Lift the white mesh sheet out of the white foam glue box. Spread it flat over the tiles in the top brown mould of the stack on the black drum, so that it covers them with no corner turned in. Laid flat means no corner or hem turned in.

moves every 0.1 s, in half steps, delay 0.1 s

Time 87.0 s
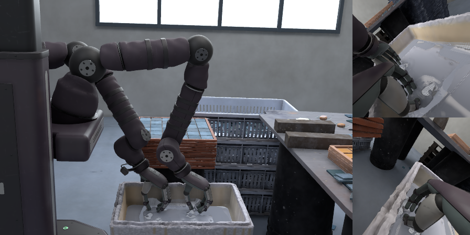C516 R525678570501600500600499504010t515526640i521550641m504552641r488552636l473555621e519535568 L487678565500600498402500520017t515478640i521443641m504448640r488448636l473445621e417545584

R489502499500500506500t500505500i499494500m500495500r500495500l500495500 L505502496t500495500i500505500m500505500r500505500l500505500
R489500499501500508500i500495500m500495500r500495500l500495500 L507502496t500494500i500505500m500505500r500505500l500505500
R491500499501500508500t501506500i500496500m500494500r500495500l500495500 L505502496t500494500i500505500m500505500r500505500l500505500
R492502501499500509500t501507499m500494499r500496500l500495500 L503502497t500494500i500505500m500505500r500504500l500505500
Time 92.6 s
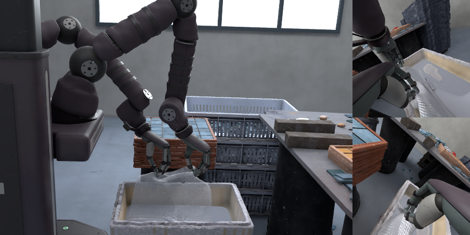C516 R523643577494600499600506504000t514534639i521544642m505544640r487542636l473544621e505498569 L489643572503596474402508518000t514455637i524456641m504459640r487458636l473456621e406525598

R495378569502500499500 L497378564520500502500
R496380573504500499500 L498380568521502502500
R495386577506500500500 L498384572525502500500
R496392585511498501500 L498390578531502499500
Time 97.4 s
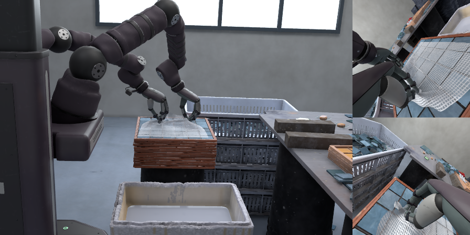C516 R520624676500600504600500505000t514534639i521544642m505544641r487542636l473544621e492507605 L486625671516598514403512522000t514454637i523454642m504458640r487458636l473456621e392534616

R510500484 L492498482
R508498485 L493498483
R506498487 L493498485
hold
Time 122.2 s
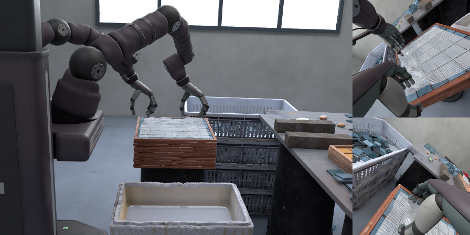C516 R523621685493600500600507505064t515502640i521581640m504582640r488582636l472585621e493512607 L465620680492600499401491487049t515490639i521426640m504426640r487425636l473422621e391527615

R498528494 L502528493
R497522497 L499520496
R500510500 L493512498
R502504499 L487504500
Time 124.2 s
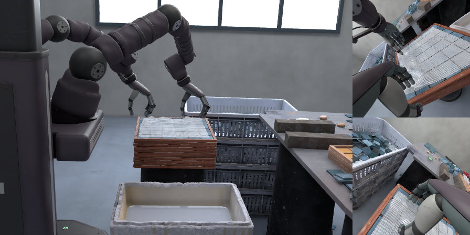C516 R524620684492600500600508505064t515502640i521582641m504581640r488582636l472585621e494512606 L463620680492600499401492486049t515490639i521426640m504426640r487425636l473422621e391524614

hold
hold
R501488496 L497490497
R505478490 L496480493502500499500
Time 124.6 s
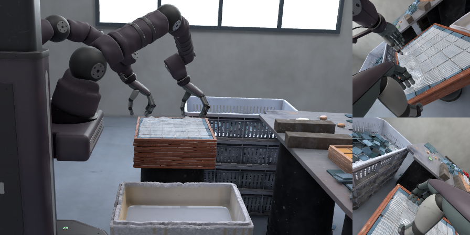C516 R524620684492600500600508505064t515502640i521582641m504581640r488582636l472585621e494512606 L463620680492600499401492486049t515490639i521426640m504426640r487425636l473422621e391524614

R521462472501496497500 L489464485504500499500
R538450454501492497500 L483452474507502496500
R558444431501490496500 L476446464511502494500
R573442414501486496500 L471446455513502494500
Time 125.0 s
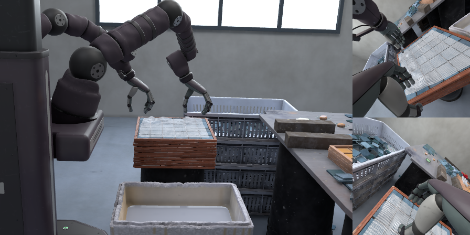C516 R528614680493600500600506507064t515502640i521582641m504581640r488582636l472585621e494508602 L462614678493600501401493487049t515490639i521426640m504426640r487425636l473422621e389518613

R582442402501486496500 L467448450513500494500
R587442399501484496500 L467448448512500492500
R587440399501484496500 L466448446512500492500
R587440399501484496500 L464448446514502491500
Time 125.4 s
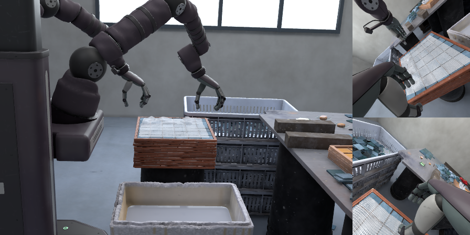C516 R541606665496600500599504515064t515502640i521582641m504581640r488582636l472585621e496498589 L457606670497600508401498487049t515490639i521426640m504426640r487425636l473422621e384503608

R587440397501484496500 L465448444515502493500
R587442397501484496500 L466448446515502493500
R585444399501484496500 L468450447513500494500
R581446405501486496500 L468452451511500494500
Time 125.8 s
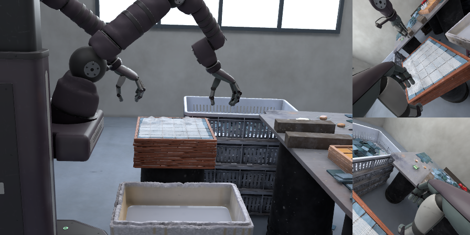C516 R555597649498600500597502524064t515502640i521582641m504581640r488582636l472585621e496490576 L452598662501599516401503488049t515490639i521426640m504426640r487425636l473422621e376490603

R566456422501488497500 L473462460509500495500
R549466442501492497500 L480472469507500496500
R529480466 L488484481
hold
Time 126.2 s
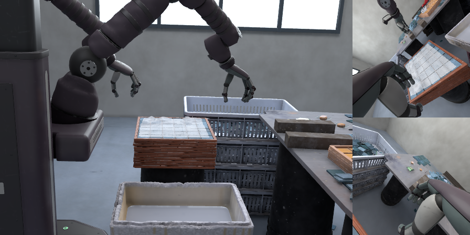C516 R566590638499600500595500530064t515502640i521582641m504581640r488582636l472585621e496487566 L449593657504598521401507488049t515490639i521426640m504426640r487425636l473422621e370482598

R504494492
hold
hold
hold
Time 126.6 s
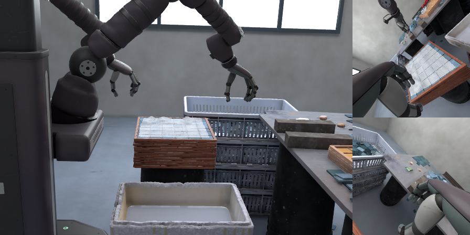C516 R567590637500600500595500530064t515502640i521582641m504581640r488582636l472585621e495486565 L448592656504598522401507488049t515490639i521426640m504426640r487425636l473422621e369481597

hold
hold
hold
hold
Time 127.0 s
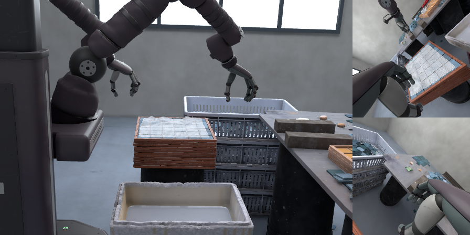C516 R567590637500600500595500530064t515502640i521582641m504581640r488582636l472585621e495486565 L448592656504598522401507488049t515490639i521426640m504426640r487425636l473422621e369481597

hold
hold
hold
hold
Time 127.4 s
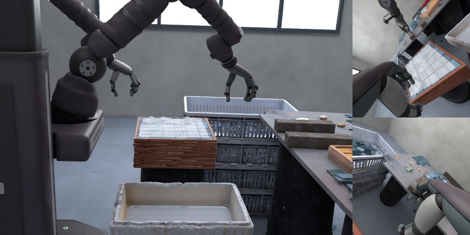C516 R567590637500600500595500530064t515502640i521582641m504581640r488582636l472585621e495486565 L448592656504598522401507488049t515490639i521426640m504426640r487425636l473422621e369481597

hold
hold
hold
hold
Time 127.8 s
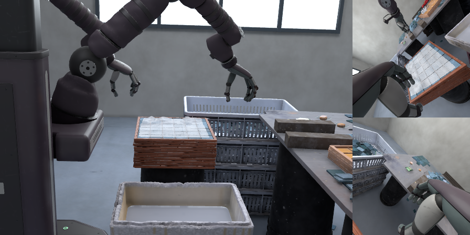C516 R567590637500600500595500530064t515502640i521582641m504581640r488582636l472585621e495486565 L448592656504598522401507488049t515490639i521426640m504426640r487425636l473422621e369481597

done
